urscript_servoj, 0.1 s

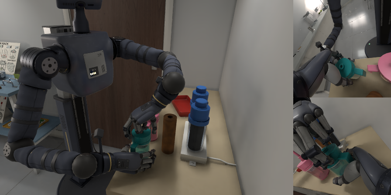R joints -2 29 -3 106 92 -55 13, 460 -137 49, -13 93 -34, 99 14 0, 82, tips 15 -3 124, 21 94 125, 4 95 125, -13 94 122, -28 94 107. L joints 84 -2 -86 64 117 -81 -74, 460 -135 126, 0 2 -100, 73 68 1, 78, tips 17 0 125, 24 -94 126, 6 -93 126, -10 -41 60, -22 -41 54. Torso joints 671. Base. Camera 749 -592 524, -46 78 -42, 86 51 1
servoj([-0.0406, 0.5043, -0.0496, 1.8554, 1.5984, -0.9635, 0.2221]) # right
rq_move(38) # right
set_thumb([0.015, -0.003, 0.124]) # right
set_index([0.021, 0.094, 0.125]) # right
set_middle([0.004, 0.095, 0.125]) # right
set_ring([-0.013, 0.094, 0.122]) # right
set_little([-0.028, 0.094, 0.107]) # right
servoj([1.4643, -0.0319, -1.4954, 1.1085, 2.0500, -1.4171, -1.2958]) # left
rq_move(48) # left
set_thumb([0.017, 0.000, 0.125]) # left
set_index([0.024, -0.094, 0.126]) # left
set_middle([0.006, -0.093, 0.126]) # left
set_ring([-0.010, -0.041, 0.060]) # left
set_little([-0.022, -0.041, 0.054]) # left
set_torso([0.671])
set_base([0.000, 0.000, 0.0000])

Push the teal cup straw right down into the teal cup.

servoj([-0.0416, 0.5113, -0.0402, 1.8525, 1.6109, -0.9710, 0.2172]) # right
rq_move(42) # right
set_thumb([0.015, -0.001, 0.124]) # right
set_index([0.021, 0.095, 0.125]) # right
set_middle([0.004, 0.094, 0.125]) # right
set_ring([-0.013, 0.095, 0.122]) # right
set_little([-0.028, 0.096, 0.107]) # right
servoj([1.4735, -0.0294, -1.4879, 1.1162, 2.0535, -1.4238, -1.2859]) # left
rq_move(75) # left
set_thumb([0.015, -0.008, 0.125]) # left
set_index([0.024, -0.087, 0.126]) # left
set_middle([0.006, -0.084, 0.126]) # left
set_ring([-0.010, -0.041, 0.066]) # left
set_little([-0.021, -0.039, 0.060]) # left
set_base([0.000, 0.000, -0.0003])
